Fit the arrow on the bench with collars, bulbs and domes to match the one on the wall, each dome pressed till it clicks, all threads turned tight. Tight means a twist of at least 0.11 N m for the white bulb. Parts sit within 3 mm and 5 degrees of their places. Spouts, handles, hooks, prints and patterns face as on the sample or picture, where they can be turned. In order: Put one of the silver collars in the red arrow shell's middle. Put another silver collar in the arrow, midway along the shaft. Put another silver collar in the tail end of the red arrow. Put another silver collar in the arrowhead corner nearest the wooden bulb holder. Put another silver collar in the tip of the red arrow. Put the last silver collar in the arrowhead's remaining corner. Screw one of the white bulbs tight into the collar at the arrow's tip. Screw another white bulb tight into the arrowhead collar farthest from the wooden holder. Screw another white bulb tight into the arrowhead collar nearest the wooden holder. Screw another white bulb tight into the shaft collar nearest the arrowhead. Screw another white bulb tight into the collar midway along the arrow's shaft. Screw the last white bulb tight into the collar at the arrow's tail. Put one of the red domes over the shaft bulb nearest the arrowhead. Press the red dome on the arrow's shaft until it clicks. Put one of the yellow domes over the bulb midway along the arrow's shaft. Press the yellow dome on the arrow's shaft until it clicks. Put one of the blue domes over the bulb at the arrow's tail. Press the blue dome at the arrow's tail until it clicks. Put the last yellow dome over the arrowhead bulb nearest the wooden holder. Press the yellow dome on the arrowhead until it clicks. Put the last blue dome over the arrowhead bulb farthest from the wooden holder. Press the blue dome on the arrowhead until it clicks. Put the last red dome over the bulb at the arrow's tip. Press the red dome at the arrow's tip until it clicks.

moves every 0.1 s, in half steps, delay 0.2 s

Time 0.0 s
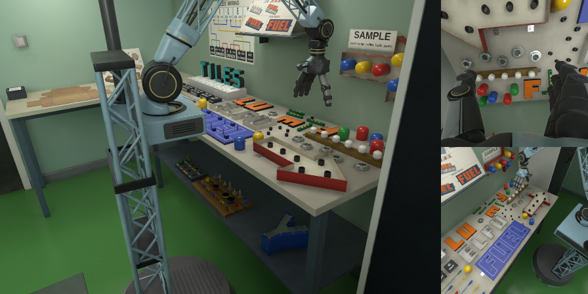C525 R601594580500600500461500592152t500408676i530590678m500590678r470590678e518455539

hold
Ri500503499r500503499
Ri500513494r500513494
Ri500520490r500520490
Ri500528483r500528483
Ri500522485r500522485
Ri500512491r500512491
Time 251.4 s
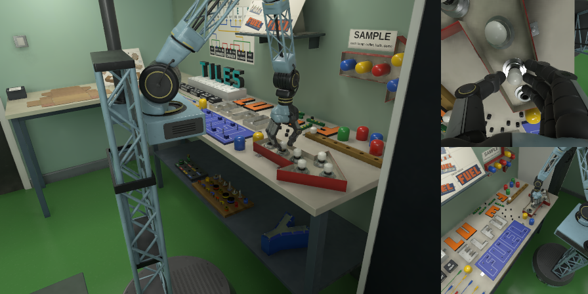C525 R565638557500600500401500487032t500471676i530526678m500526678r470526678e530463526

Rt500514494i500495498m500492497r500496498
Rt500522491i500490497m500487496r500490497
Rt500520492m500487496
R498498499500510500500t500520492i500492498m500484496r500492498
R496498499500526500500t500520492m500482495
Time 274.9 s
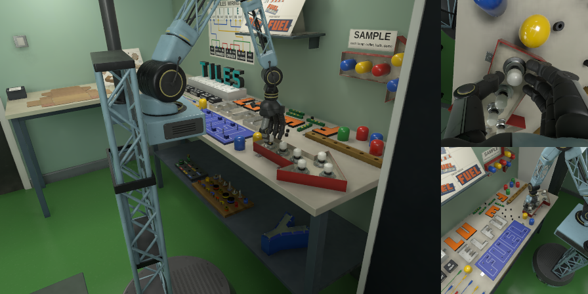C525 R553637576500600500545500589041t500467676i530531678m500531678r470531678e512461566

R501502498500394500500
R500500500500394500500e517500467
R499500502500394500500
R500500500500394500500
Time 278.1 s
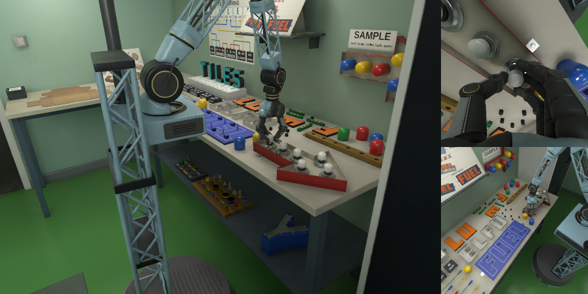C525 R554638575499600500410499543026t500477675i530510674m500526678r470510674e522461550

R497498503499612498500t500521492
R497498503498612499500e469500552
R499496504500612500500t500519492i500501500r500501500
R499496504500612500500m500483495r500501501
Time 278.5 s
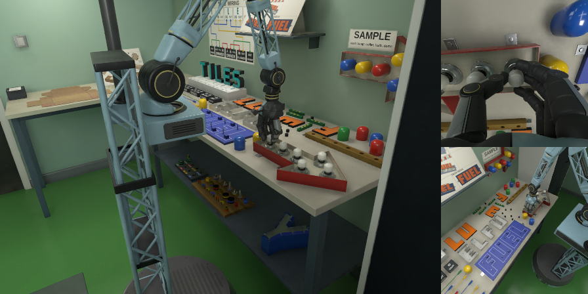C525 R554638575500600500469500595026t500478675i530510674m500527679r470509674e518461558

R501498504498612499500t500517493i500502501r500502501
R503496505498612499500m500483495
R503496503499612498500t500516494e468506556
R504496501499612498500m500484495
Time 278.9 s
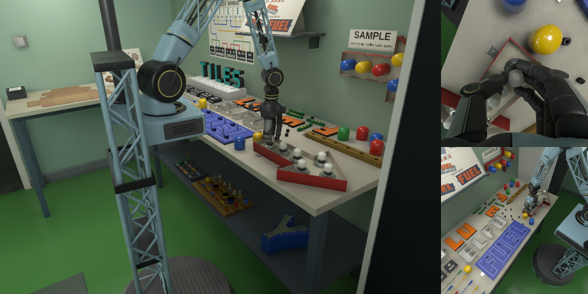C525 R553638575499600500556500583026t500478676i530511675m500527679r470511674e512462569

R506496502500612500500t500516494i500501500
R506496500500614500500r500501501
R506496500498614499500e463518560
R504496499499610498500t500515493i500501500m500485495e460520562
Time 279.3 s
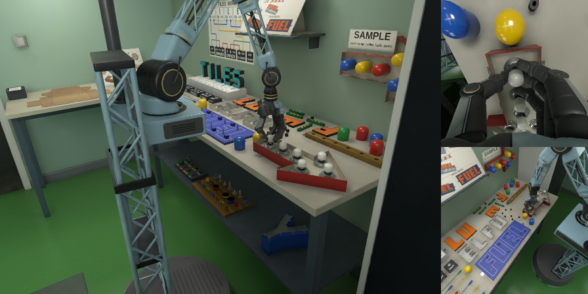C525 R553638576499600501599500516026t500477676i530512675m500527679r470511675e506464579

R505496497499606498500t500515494
R505496495501602498500r500501500
R505496495500600500500
R504496495500598500500t500517493r500500499e470524550
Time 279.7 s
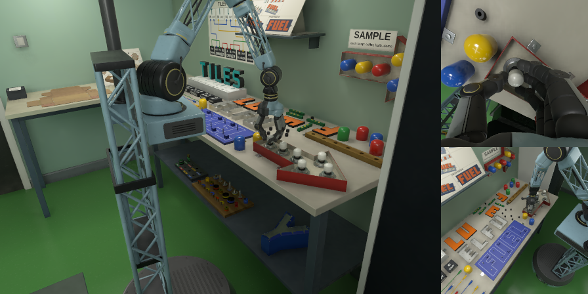C525 R553638576500600500586500449026t500477676i530513675m500526679r470512676e501467588

R504494495498596499500t500518493i500499500
R502494494499596498500t500519492m500485495r500498499
R502494492501594498500t500521492i500497500m500483495r500497500
R502494492500594500500e475524537
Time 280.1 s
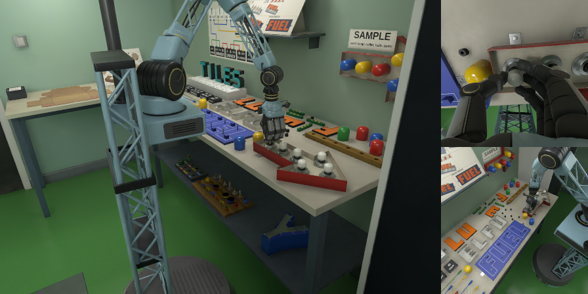C525 R553638577499600500532500405026t500476676i530513675m500526678r470512675e495472598

R500494494500594500500t500520492r500499500e472528540
R500494494498592499500t500519493i500501500m500485495
R500494494498590499500t500516493m500485495r500502500
R498494493500590500500t500515495i500503501m500486496r500503501
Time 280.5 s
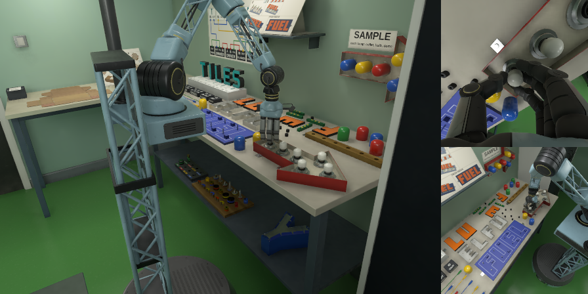C525 R554638577500600500458500409026t500477676i530511675m500526679r470510675e489479608

R498494493501590498500t500514495e478522527
R497494495501588498500m500487496
R497494495500578500500
R497494495500566500500i500501500e485518519
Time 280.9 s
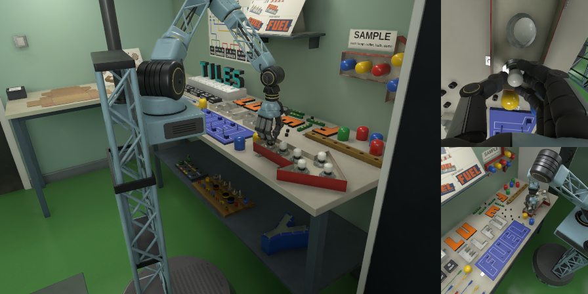C525 R554639576500600500416500447026t500476677i530513676m500526679r470512675e486483612

R497494495500548500500
R497494497498530499500t500513495r500501501
R499494498500514500500
Rr500501500
